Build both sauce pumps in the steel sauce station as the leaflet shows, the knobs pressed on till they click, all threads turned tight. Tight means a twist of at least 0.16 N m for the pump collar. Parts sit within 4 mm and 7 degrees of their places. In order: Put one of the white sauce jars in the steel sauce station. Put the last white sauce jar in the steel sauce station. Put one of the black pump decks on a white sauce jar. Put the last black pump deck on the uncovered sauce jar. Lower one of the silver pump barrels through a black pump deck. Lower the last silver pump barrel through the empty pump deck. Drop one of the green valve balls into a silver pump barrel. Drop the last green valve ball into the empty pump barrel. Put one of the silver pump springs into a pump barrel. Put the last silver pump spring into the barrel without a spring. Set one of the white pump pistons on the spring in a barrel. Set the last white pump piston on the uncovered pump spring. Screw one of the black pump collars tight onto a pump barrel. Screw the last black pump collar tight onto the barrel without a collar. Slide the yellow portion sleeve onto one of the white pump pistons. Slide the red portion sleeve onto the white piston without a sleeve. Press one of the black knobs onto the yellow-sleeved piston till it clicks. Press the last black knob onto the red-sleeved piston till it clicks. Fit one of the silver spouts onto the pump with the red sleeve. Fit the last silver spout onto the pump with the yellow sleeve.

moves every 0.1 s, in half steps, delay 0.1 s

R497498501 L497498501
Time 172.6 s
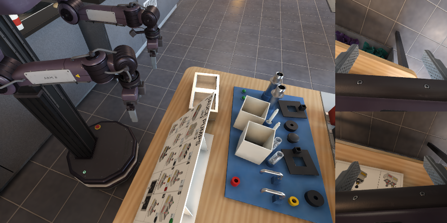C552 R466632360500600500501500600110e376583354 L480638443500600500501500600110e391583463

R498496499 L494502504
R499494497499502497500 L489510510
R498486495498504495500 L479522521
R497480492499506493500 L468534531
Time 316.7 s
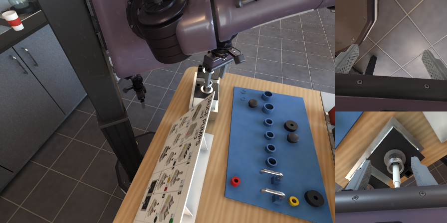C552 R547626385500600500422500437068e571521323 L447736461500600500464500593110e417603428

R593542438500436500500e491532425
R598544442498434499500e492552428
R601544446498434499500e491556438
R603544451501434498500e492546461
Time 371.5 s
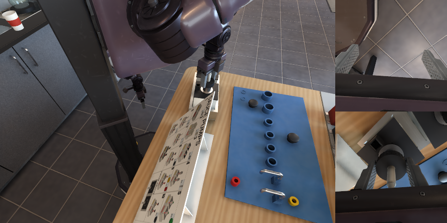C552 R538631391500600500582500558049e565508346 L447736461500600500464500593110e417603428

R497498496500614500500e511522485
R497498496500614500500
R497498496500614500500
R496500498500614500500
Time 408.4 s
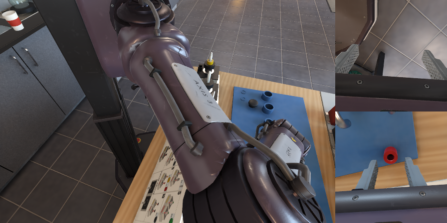C552 R555660301500600500456500410046e515545258 L460736464500600500482500598110e425603437

R498498504
hold
hold
R497514501
R498530499
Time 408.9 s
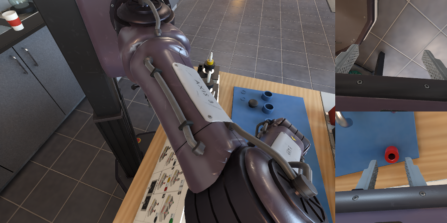C552 R555660302500600500456500410046e516546258 L460736464500600500482500598110e425603437

R500538500
R500540500e518514509
R499534502e514518509
R497522501
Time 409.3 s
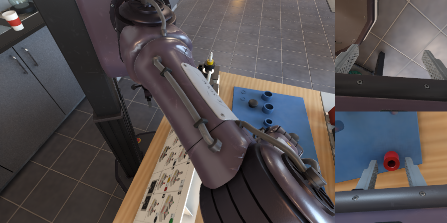C552 R555669301500600500456500410046e520549260 L461736464500600500482500598110e425603437

R497510501
R497502501
hold
hold
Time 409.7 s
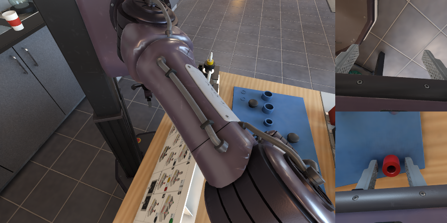C552 R555671302500600500456500410046e521549261 L460736464500600500482500598110e425603437

R499498502500500500476
hold
hold
hold
hold
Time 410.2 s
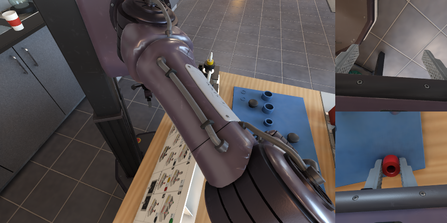C552 R555671302500600500456500410027e521549261 L460736464500600500482500598110e425603437

hold
R497494501498500499494
R497486501
R499472502
R498454504
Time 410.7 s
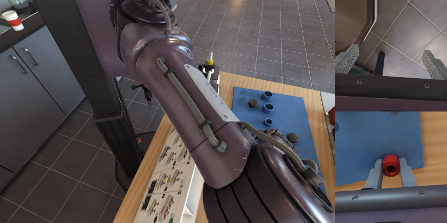C552 R555668302500600500456500410027e520548260 L461736464500600500482500598110e425603437

R500438513
R505424531
R509416555
R513414581
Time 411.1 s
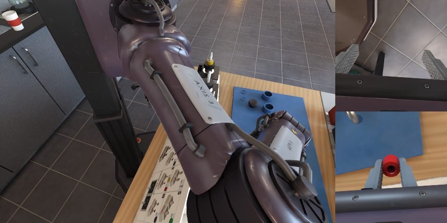C552 R557652308501600500456500410027e517545258 L460736463500600500482500598110e425603437

R511414603
R507412616e585482544
R500414622e592466559 Le500498500
R494414621502500501500e592442572
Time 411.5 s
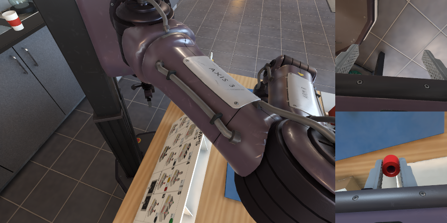C552 R558636329501600500456500410027e528543264 L461736464500600500482500598110e425603437

R486414619e586408589
R480416614e571390602
R471426613e555402608
R465440612e545438607
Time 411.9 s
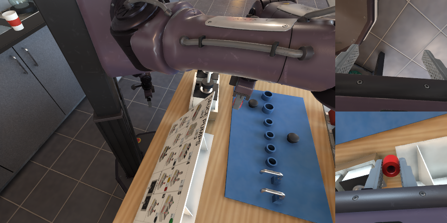C552 R554616358501600500456500410027e549520289 L460736464500600500482500598110e425603437

R459458611e540466607
R453476610e537480610
R451490601
R454496584500500500500
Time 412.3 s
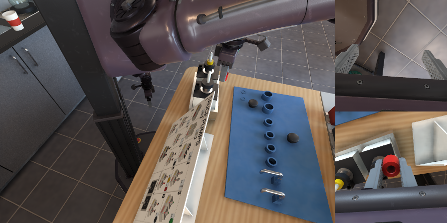C552 R544610381500600500456500410027e557515314 L460736464500600500482500598110e425603437

R460498561
R473498538
R484500519
hold
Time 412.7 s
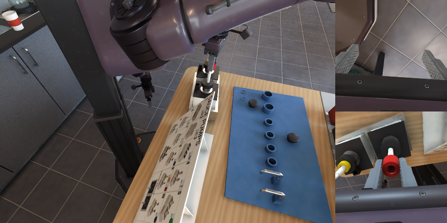C552 R538609391500600499456500410027e558515326 L460736464500600500482500598110e425603437

hold
hold
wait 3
R498498495
R499500493
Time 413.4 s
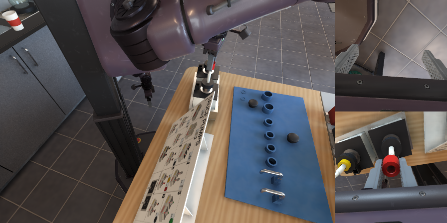C552 R538610391500600500456500410027e558515325 L460736464500600500482500598110e425603437

hold
hold
R498498499
hold
R498508499
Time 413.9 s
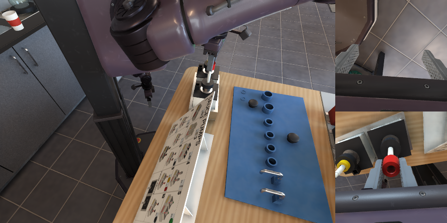C552 R538610391500600500456500410027e558515325 L460736464500600500482500598110e425603437

R497520501
R497526501
R498524499
R499530497
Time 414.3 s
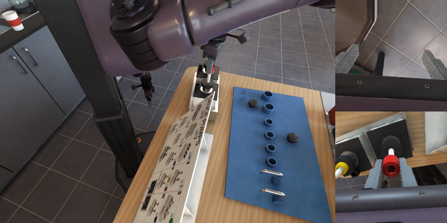C552 R538615391500600500456500410027e559518327 L460736464500600500482500598110e425603437

R499538497e506514507
R498542499
R498542499
R498534499
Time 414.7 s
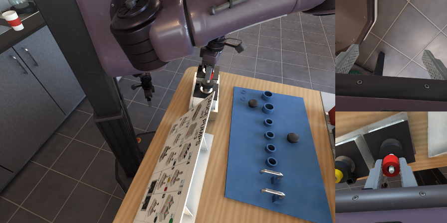C552 R538624391500600499456500410027e561523330 L460736464500600500482500598110e425603437

R499524497
R497512496
hold
hold
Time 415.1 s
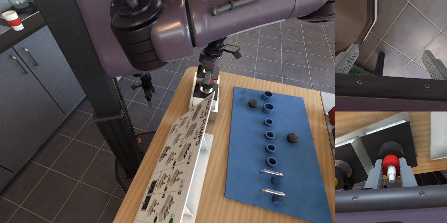C552 R538627391500600500456500410027e561525330 L460736464500600500482500598110e425603437

R499500497500500500535
hold
hold
hold
hold
